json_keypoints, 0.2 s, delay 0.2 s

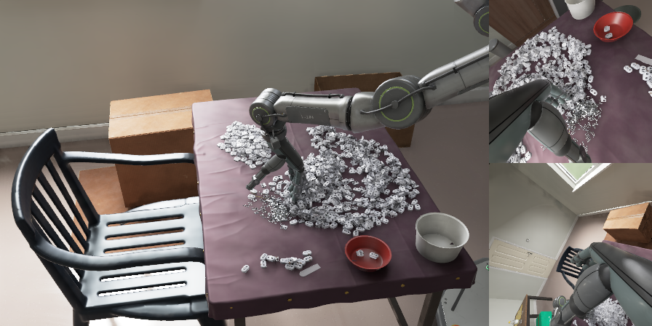R 732 2 547, -8 99 -12, 93 3 -37, 114, tips 18 -13 147, 25 124 148, 5 125 149, -15 125 145, -33 123 122. L 695 435 57, 26 36 -90, 59 68 44, 114, tips 18 13 147, 25 -124 148, 5 -124 149, -15 -125 145, -33 -123 122. Camera 109 1273 921, 50 -62 -60, -79 -61 -3
{"right": {"points": [741.6, -116.2, 562.3, 669.7, 0.5, 572.0, 794.5, 4.4, 522.9], "thumb": [17.8, -12.6, 147.0], "index": [25.1, 124.1, 148.4], "middle": [4.7, 124.6, 149.1], "ring": [-14.9, 125.1, 144.7], "little": [-33.4, 123.0, 122.4]}, "left": {"points": [664.0, 392.3, 165.0, 734.6, 480.4, 86.7, 655.1, 389.7, 27.9], "thumb": [18.1, 12.8, 146.7], "index": [25.0, -124.3, 148.3], "middle": [5.3, -124.5, 148.9], "ring": [-15.3, -124.9, 144.9], "little": [-33.5, -123.0, 122.4]}}

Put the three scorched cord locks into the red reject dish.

{"right": {"points": [741.2, -116.2, 562.4, 669.3, 0.5, 572.1, 794.2, 4.4, 523.2]}, "left": {"points": [623.3, 355.9, 162.3, 702.1, 436.6, 83.7, 614.0, 354.1, 25.1], "thumb": [18.2, 12.8, 146.7], "index": [25.0, -125.3, 148.0], "middle": [4.3, -124.3, 148.9], "ring": [-15.7, -125.8, 144.8], "little": [-33.8, -123.1, 122.3]}}
